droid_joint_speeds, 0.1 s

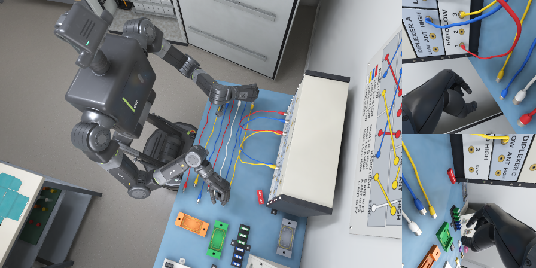R joints 17 18 -28 115 -31 -93 -4, 461 -288 121, 10 -77 -63, 99 11 2, 11, tips 14 28 124, 15 64 126, 6 44 74, -10 40 66, -22 39 59. L joints 20 16 -34 110 -32 -96 0, 467 249 104, 8 76 -65, -99 11 0, 10, tips 15 -29 124, 15 -64 125, 7 -44 74, -10 -40 66, -21 -39 59. Torso joints 387. Base. Camera 529 -346 1150, -21 29 -93, 95 29 -12

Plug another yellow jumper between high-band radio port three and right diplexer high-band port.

[0.12, -0.36, -0.03, -0.73, -0.32, -0.01, 0.47, 0.89, 0.000, 0.000, 0.000, 0.000, 0.000, 0.000, 0.000, 0.000, 0.000, 0.000, 0.000, 0.000, 0.000, 0.000, 0.000, 0.10, -0.32, -0.10, -0.63, -0.26, 0.08, 0.37, 0.89, 0.000, 0.000, 0.000, 0.000, 0.000, 0.000, 0.000, 0.000, 0.000, 0.000, 0.000, 0.000, 0.000, 0.000, 0.000, 0.000, 0.000, 0.000, 0.00]
